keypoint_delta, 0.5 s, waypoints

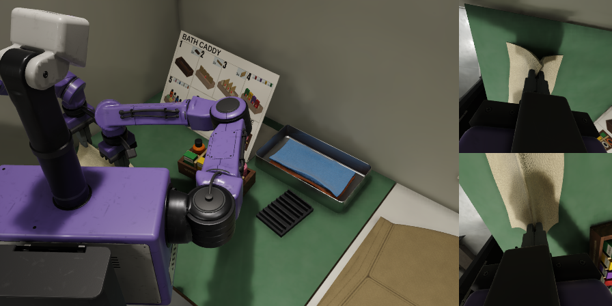R -317 974 918, 0 100 0, 66 0 75, 5. L -456 973 1038, 0 100 0, 66 0 75, 5. Base. Camera 1062, 0 70 71, 100 0 0

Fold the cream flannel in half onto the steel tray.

R500438500504499503498499496 L501438500496499497502499504 B500500500
